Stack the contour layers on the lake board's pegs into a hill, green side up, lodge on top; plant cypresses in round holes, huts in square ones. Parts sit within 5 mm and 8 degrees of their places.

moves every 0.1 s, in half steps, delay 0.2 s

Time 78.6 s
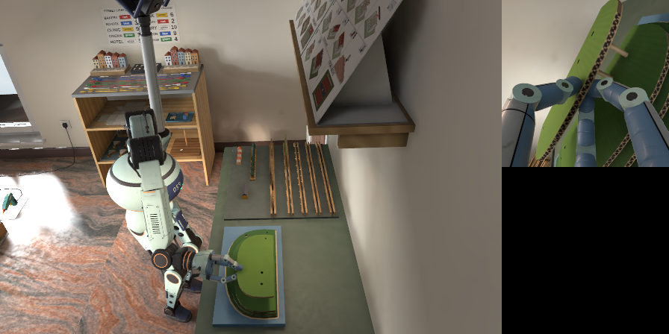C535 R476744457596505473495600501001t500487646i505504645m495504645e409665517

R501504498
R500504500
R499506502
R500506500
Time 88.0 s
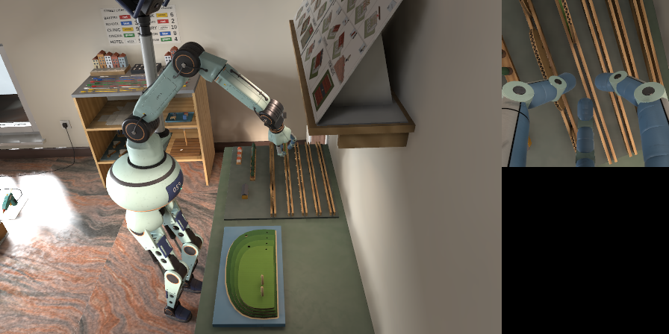C535 R527720599522590538569513429024t500480646i517510647m482510647e443615591

R511510588484468495500
R511512588482468494500
R510514585482468494500
R509516580482468494500
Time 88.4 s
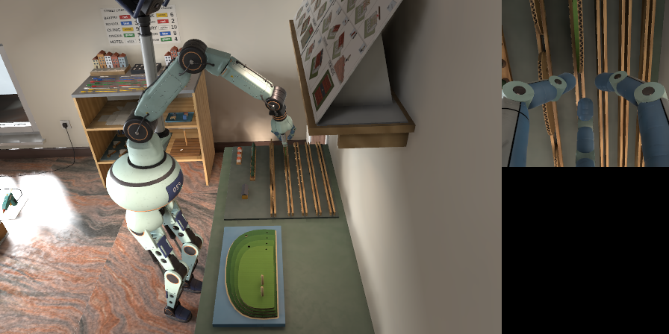C535 R530722622516594529587501450024t500480646i517510647m482510647e446617605

R508522572482468494500
R508524565483470493500
R506528557483470493500
R503528546484472495500
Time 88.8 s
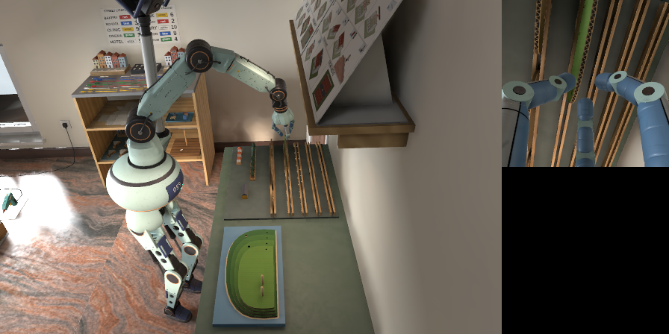C535 R532726636514597521595493470024t500480646i517510647m482510647e449621612

R502524529488480497500
R501516517492488498500
R502508508497494498500
hold
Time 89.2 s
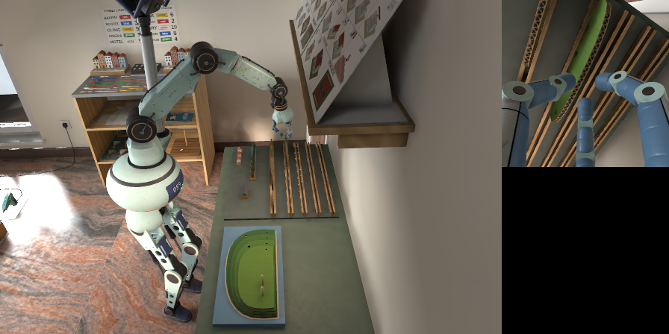C535 R533732647514598512599487492024t500480646i517510647m482510647e452626621

hold
hold
R501508498
R504518498
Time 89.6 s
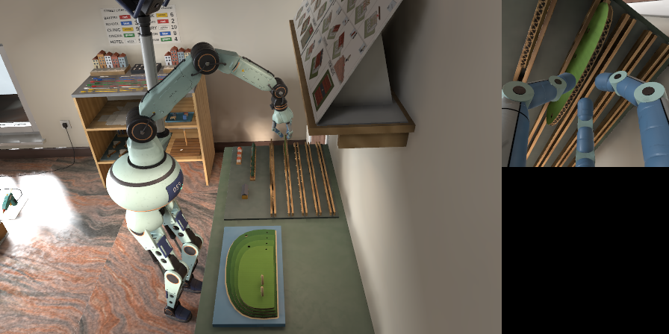C535 R533733647515598511599486494024t500480646i517510647m482510647e452626621

R504528498503498499500
R504532498
R503526499
R500520500
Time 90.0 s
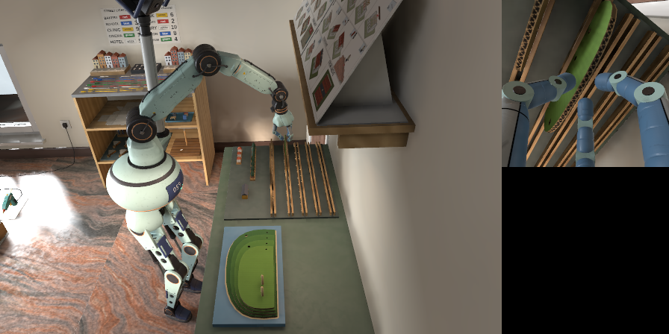C535 R534737647515598512599486495024t500480646i517510647m482510647e454628621

R500510500
hold
hold
Rt500505500i496497500m505497500
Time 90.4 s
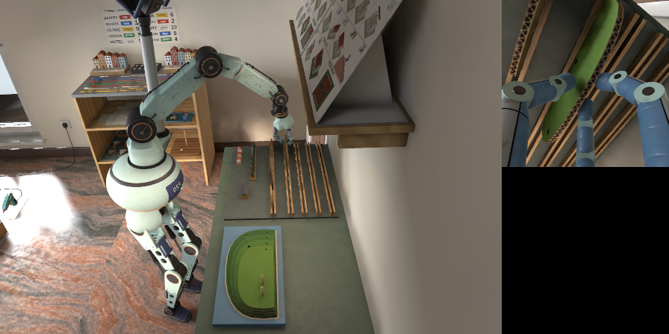C535 R534741647515598512599486495024t500480646i517510647m482510647e455630621

hold
Rt500505500i496497500m505497500
Rt500505500i495497500m505497500
Rt500505500m505497500
Rt500500499i495497500m505497500
